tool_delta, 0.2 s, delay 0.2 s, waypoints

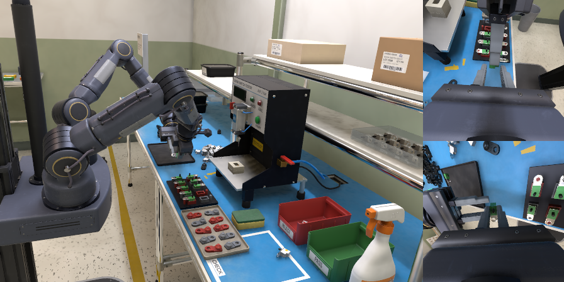R -107 519 1278, -21 82 53, 27 57 -78, 15. L -117 528 1306, 27 63 -73, -94 0 -34, 30. Base. Camera 622, 2 34 94, 100 -5 0

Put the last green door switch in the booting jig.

R505525483489503557485 L447483430499476505497 B500500500
